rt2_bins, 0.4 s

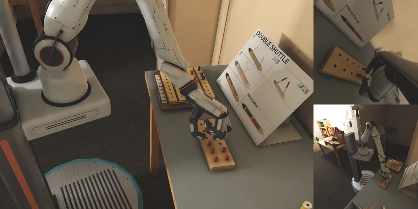R 461 -329 59, -22 -39 -89, 79 -61 8, 9, tips 24 45 155, 25 89 156, 9 61 105, -14 57 94, -30 55 84. Camera -36 -864 834, 35 67 -66, 89 -46 2

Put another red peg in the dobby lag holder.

0 132 125 109 128 129 128 239 128 128 128 128 128 128 128 128 128 128 128 128 128 128 128
